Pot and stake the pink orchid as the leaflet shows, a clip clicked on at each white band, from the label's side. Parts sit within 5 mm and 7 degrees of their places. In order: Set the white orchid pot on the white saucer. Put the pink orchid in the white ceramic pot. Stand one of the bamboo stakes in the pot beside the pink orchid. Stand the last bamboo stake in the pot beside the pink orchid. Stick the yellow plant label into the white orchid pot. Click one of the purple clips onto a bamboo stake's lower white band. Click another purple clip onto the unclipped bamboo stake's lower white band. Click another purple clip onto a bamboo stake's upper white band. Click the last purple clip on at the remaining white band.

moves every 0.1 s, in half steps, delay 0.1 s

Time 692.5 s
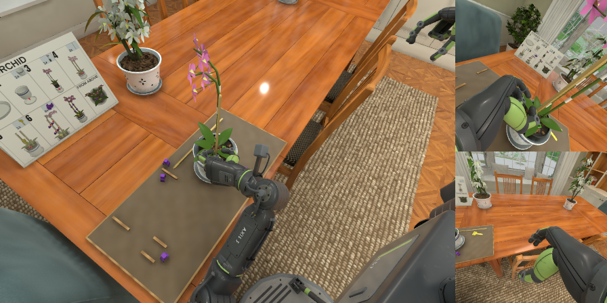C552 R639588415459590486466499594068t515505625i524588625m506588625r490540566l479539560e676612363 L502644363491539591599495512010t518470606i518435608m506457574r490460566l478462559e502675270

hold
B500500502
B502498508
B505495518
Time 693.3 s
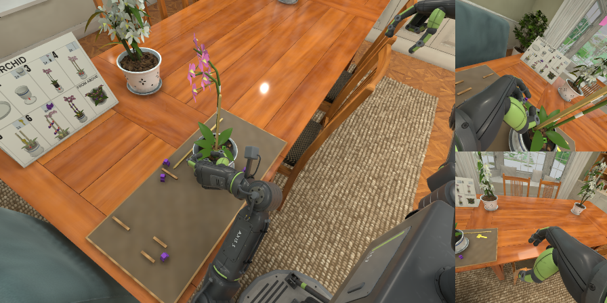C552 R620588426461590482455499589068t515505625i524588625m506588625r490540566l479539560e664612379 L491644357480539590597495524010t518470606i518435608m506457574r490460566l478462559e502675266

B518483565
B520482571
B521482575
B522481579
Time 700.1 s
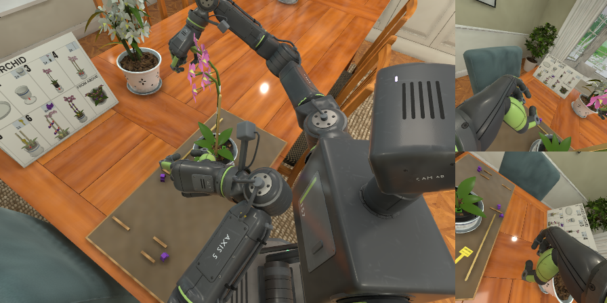C552 R474636439503599512424510435015t517525606i518566607m506543573r490540566l479539559e552621434 L486613336474553581595499531010t518470606i518435608m506457574r490460566l478462559e486625245

R503556483515448503500t500501500i500498500 L540490517494500499500e506420532
R507554481515448503500t501504499i501495498m500500498r500501498l501501498 L519496507e505456515
R508552478513448502500t500501500i500499500m500501500r500500499l501500500
R511552480511446502500t500501500i499502500
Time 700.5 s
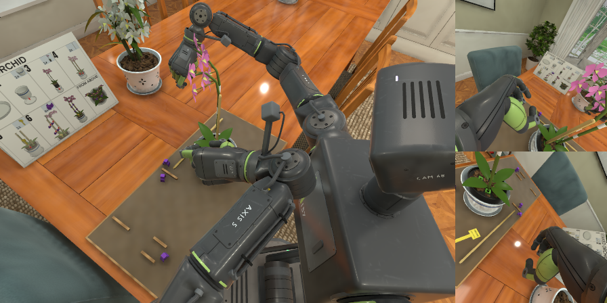C552 R474648437494597522454517413010t517528606i518562607m506543573r490540565l479539559e553623434 L494611340474557578595500531010t518470606i518435608m506457574r490460566l478462559e487608252

R513552479509446503500i499503501m500500502r500500501l500500501
R517550479507448503500m500500501 L502502498
R519550478507448503500 L502502498500500500500
R520552476504446501500
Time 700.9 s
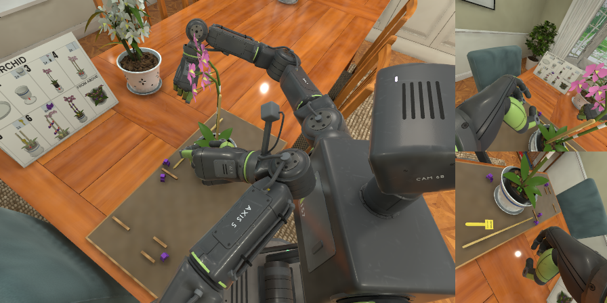C552 R476659433483596524490522403011t517529606i517565608m506543574r490540566l479539560e553625434 L493611340475557578595500531010t518470606i518435608m506457574r490460566l478462559e487608252

R520550476500446502500
R522550476496446503500
R524552475494446503500
R524552477490448502500
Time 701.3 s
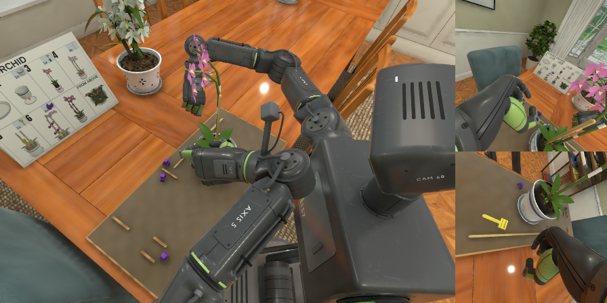C552 R480670427473595515529523407011t517529606i517565608m506544574r490540566l479539560e554627434 L493611340475557578595500531010t518470606i518435608m506457574r490460566l478462559e487608252

R524552477486448502500
R524552477482450503500e493510497
R522552478478452504500e493508497
R523554480472454505500e489520494
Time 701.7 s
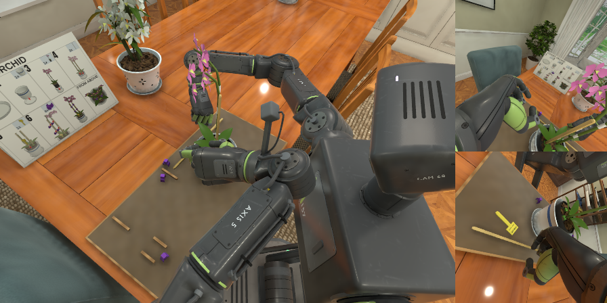C552 R485680422469595494561514422011t517529606i517565608m506544574r490540566l479539560e554630434 L493611340475557578595500531010t518470606i518435608m506457574r490460566l478462559e487608252

R523552480470456505500e484528493
R520544484472464505500e484522493
R514536487478472504500
R509520492488484502500
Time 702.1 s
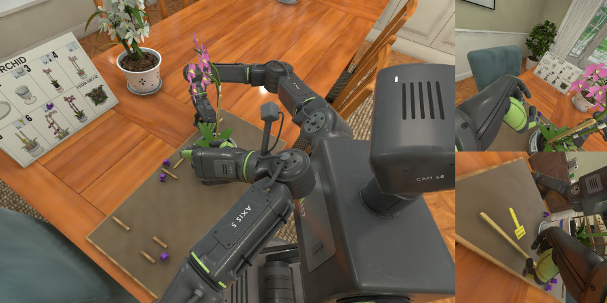C552 R489690418471590466581503441011t517529606i517565608m506544574r490540566l479539560e551635432 L493611340475557578595500531010t518470606i518435608m506457574r490460566l478462559e487608252

hold
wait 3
R500500498
hold
R499504496
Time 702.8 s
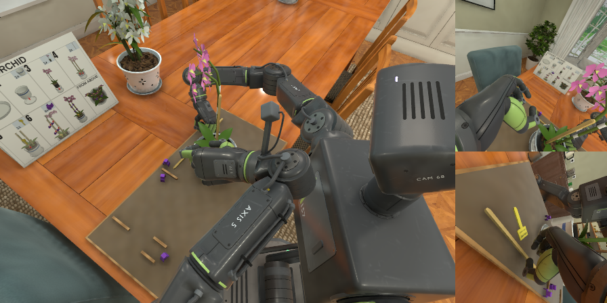C552 R489692417473588462583502445011t517529606i517565608m506544574r490540566l479539560e550637431 L493611340475557578595500531010t518470606i518435608m506457574r490460566l478462559e487608252

R497506494502502500500
R495508493502504498500
R495508493
R497510494
